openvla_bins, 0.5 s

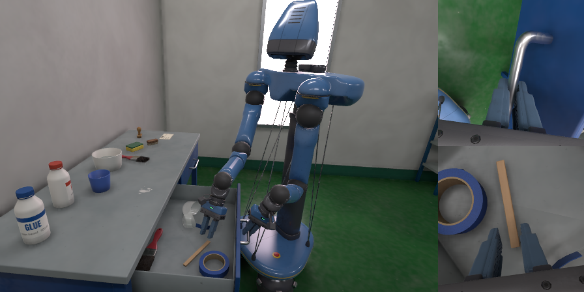R -50 356 1010, -30 95 -6, -82 -22 53, 28. L 118 361 1034, -53 78 34, -84 -52 -12, 12. Camera 747, 3 -94 -35

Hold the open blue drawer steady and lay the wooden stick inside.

135 44 109 103 123 137 76 128 128 128 128 128 128 0
